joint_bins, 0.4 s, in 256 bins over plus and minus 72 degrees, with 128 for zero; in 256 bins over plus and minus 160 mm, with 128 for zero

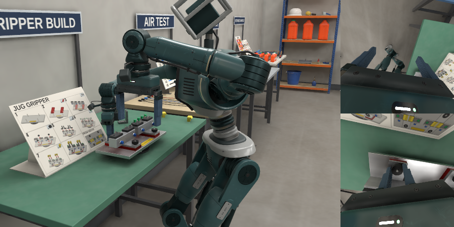R joints 69 43 -79 110 -104 91 83, 417 -157 79, -1 1 -100, -29 -96 -1, 29. L joints 144 72 -123 106 -70 104 -103, 381 383 316, 0 0 -100, 71 -71 0, 110. Torso joints 388. Base. Camera 532 1264 578, -25 -93 -27, -96 26 0

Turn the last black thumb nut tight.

125 128 131 129 126 130 185 0 128 128 128 128 128 128 128 255 128 128 128 128
